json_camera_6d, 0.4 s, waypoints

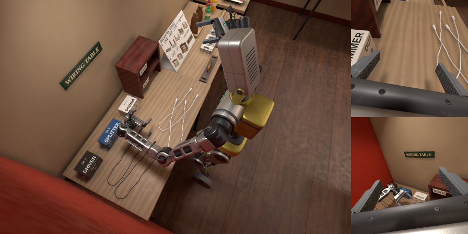R 127 -406 945, -98 21 -4, -21 -87 44, 110. L -217 -12 1281, 39 -43 81, 85 50 -15, 110. Base. Camera 1239, 1 -47 -88
{"right": {"position": [0.127, -0.406, 0.945], "rotation": [-0.054, -0.438, -0.897, -0.209, -0.874, 0.439], "gripper": 0.110}, "left": {"position": [-0.217, -0.012, 1.281], "rotation": [0.343, -0.753, -0.561, 0.854, 0.499, -0.149], "gripper": 0.110}, "base": [0.000, 0.000, 0.000]}

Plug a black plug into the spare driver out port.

{"right": {"position": [0.127, -0.406, 0.944], "rotation": [-0.054, -0.438, -0.897, -0.209, -0.874, 0.439], "gripper": 0.110}, "left": {"position": [-0.235, 0.070, 1.297], "rotation": [0.278, -0.826, -0.491, 0.881, 0.423, -0.213], "gripper": 0.110}, "base": [0.000, 0.000, 0.000]}
